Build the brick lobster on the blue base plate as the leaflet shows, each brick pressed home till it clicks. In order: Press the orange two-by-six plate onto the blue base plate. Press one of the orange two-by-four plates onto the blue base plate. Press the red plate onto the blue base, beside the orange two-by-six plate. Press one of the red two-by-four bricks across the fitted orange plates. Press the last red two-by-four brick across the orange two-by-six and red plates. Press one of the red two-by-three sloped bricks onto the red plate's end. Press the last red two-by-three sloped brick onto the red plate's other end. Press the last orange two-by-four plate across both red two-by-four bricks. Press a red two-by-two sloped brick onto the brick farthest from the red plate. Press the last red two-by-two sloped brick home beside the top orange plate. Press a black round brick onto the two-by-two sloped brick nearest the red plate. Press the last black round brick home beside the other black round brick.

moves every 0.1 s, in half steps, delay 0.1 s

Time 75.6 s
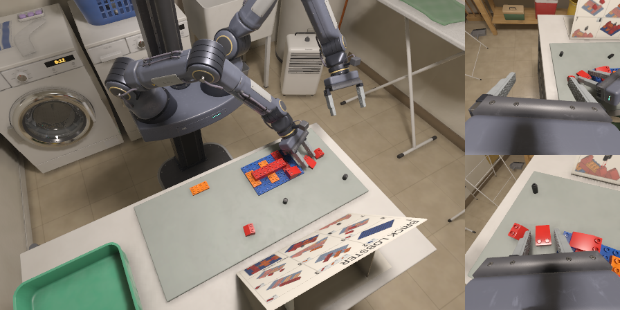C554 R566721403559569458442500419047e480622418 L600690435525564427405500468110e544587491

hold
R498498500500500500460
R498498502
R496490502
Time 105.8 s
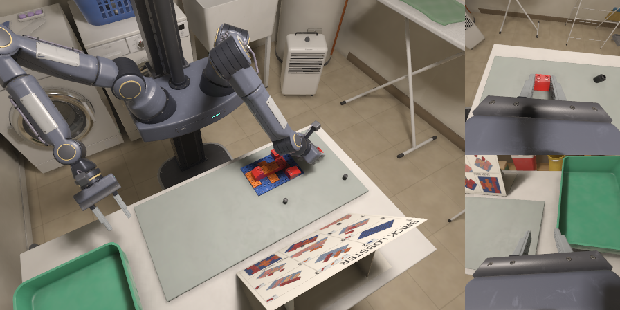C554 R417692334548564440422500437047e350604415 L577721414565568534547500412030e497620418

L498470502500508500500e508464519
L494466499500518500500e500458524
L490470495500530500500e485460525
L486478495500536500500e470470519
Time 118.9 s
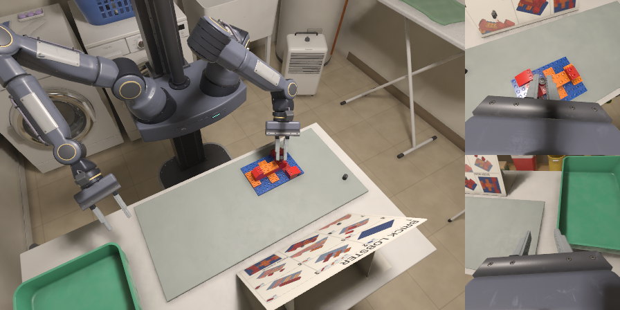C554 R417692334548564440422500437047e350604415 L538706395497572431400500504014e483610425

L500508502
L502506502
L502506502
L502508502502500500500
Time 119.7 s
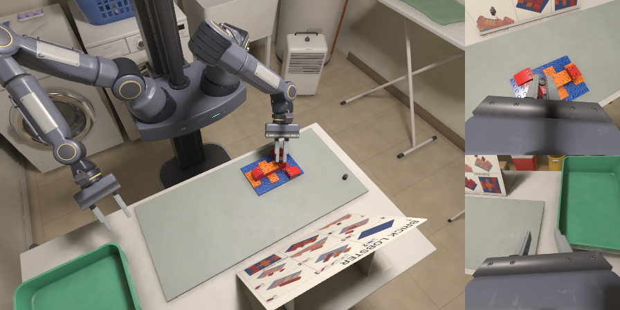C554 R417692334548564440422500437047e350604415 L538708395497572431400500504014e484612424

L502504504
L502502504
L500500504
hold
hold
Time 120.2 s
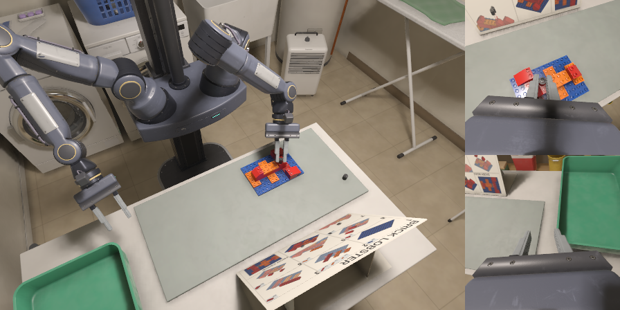C554 R417692334548564440422500437047e351604415 L538708395497573431400500503014e484612424

L502500504500500500517
hold
hold
L500500502
hold
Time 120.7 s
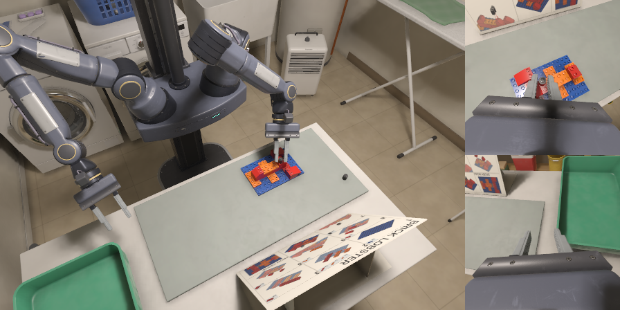C554 R417692334548564440422500437047e351604415 L538708395498573432400500503027e484612424

hold
L502490502
L502476502e491488509
L510462501500498500500e490478517
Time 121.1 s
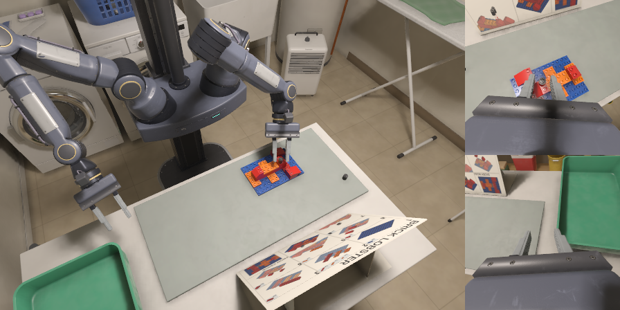C554 R417692334548564440422500437047e351604415 L538707395498573432400500503031e484611425

L524452498498494500500e498470522
L551458497496486500500e517478514
L581482494496476500500e537500494
L601502492496472500500e552518479
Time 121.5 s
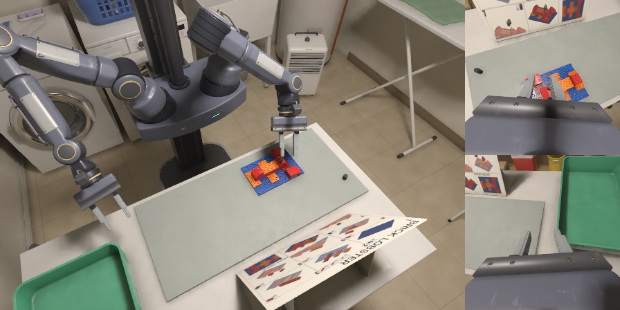C554 R417692334548564440422500437047e350604415 L545699394503572431400500496031e484606428

L605510491494470499500e557526476
L605512491494470499500e555530475
L601514492494472499500e551534477
L599520492494472497500e550538479
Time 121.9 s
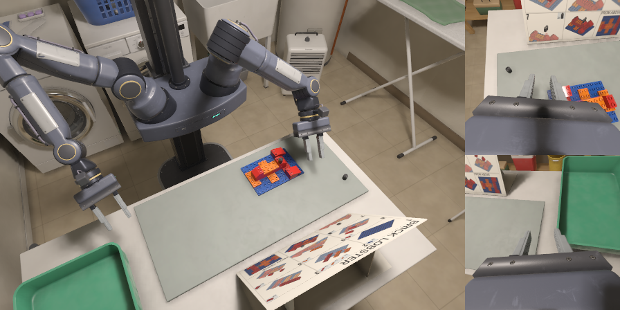C554 R417692334548564440422500437047e350604415 L568701391518570431403499474031e496611424

L599526492494470497500e550542479
L587534495494474497500e546544481
L573546495496478498500e540552480
L549544497498486498500e528548483
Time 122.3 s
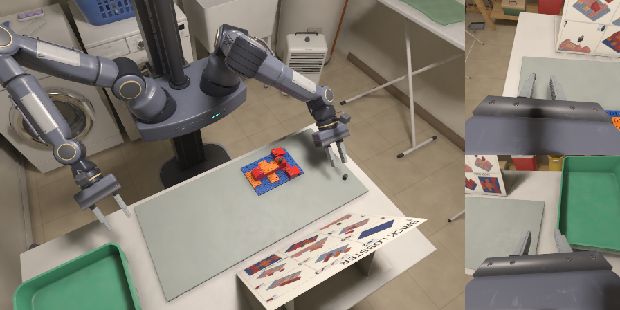C554 R417692334548564440422500437047e350604415 L589708389533566433411499455031e507620419

L522534500498494498500
L506518503
L500506502500498500500
hold
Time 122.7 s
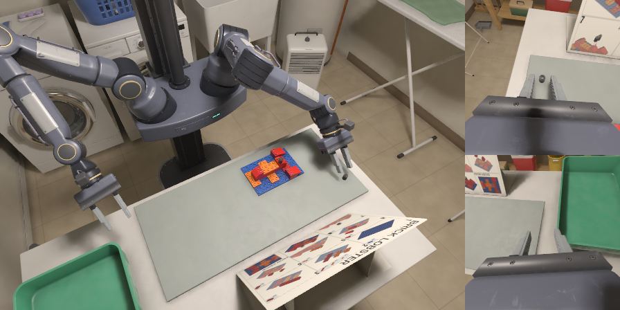C554 R417692334548564440422500437047e350604415 L594714389537566434413500451031e512627417

hold
hold
L507506493
L512516483
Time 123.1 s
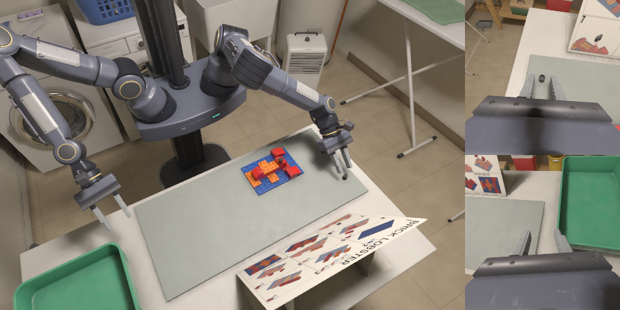C554 R417692334548564440422500437047e350604415 L594715389537566435413500450031e511627417

L512524483
L507524489
L502518496
L502512500
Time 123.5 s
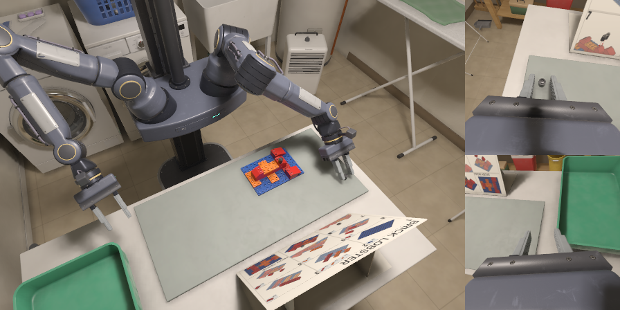C554 R418692334548564440422500437047e350604415 L596720385537566435413500450031e514631416

L502506502
hold
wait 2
L500498502500500500469
hold
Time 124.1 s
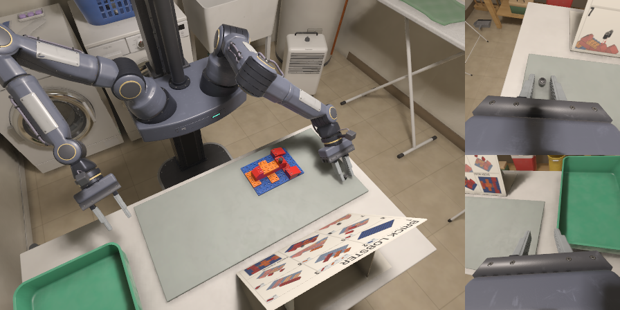C554 R417692334548564440422500437047e350604415 L596721385537566435413500450031e514633415

hold
hold
hold
hold
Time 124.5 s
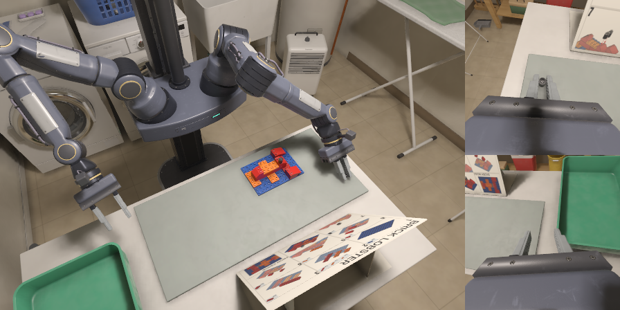C554 R418692334548564440422500437047e350604415 L596721385537566435413500450014e514632415

L498488504e494500499
L496472504
L477454508
L448440515500502500500
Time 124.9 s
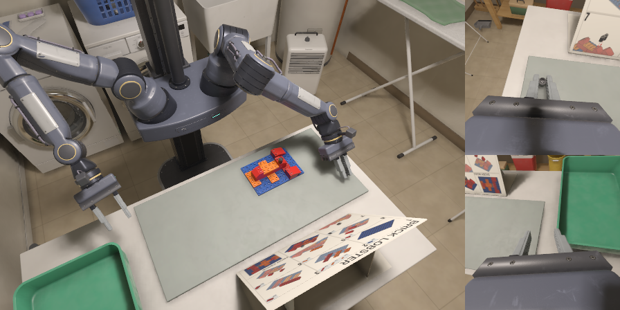C554 R418692334548564440422500437047e350604415 L595718385537566435413500450014e513631416

L424438520e430440517
L409446523e416446520
L405456524500502500500e413452525
L401462526e408454533
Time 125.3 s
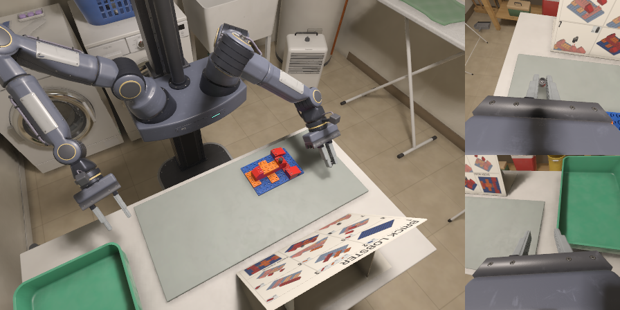C554 R417692334548564440422500437047e350604415 L577704389537566434413500451014e498618419

L401468526e408458539
L397470528e405464547
L397478528500502500500e404470551
L397484528e404480556
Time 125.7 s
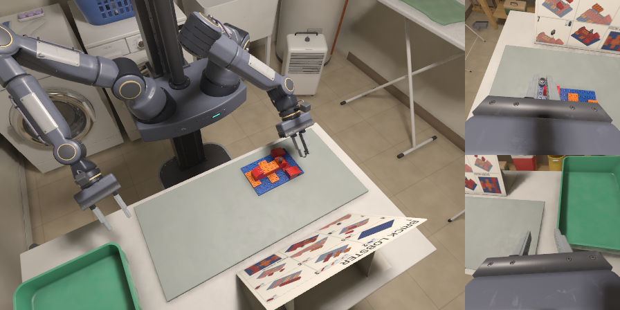C554 R417692334548564440422500437047e350604415 L557698394536566434412500452014e477609428

L409504523500502502500e413504541
L432536517
L463550510
L487540505
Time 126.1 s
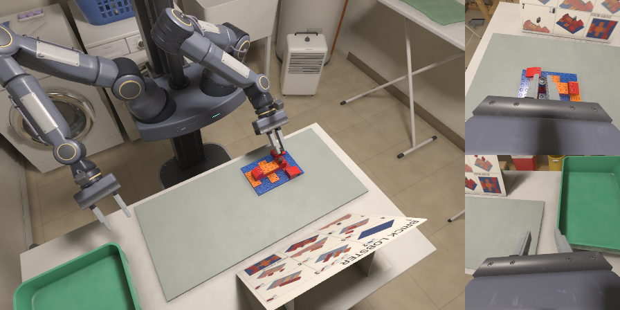C554 R417692334548564440422500437047e350604415 L537701399535566434412500453014e459610436

L500524504
L502510502
hold
hold
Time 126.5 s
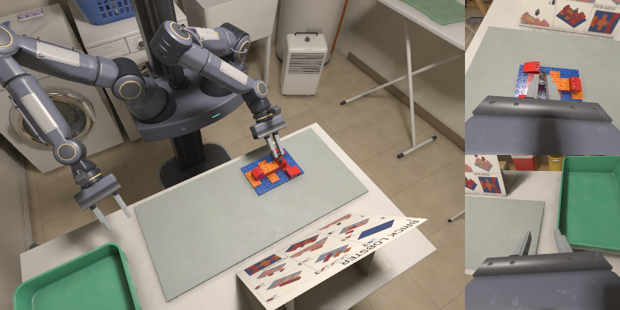C554 R417692334548564440422500437047e351604415 L536706399535566434412500453014e457617432

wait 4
L502500500
L504502498
L504504500
hold
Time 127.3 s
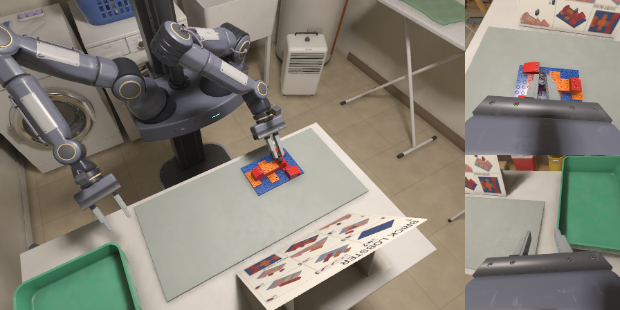C554 R417692334548564440422500437047e350604415 L537706398535566434412499453014e457617432

L500504502
L500506502
L502506502
L502506502502502500500
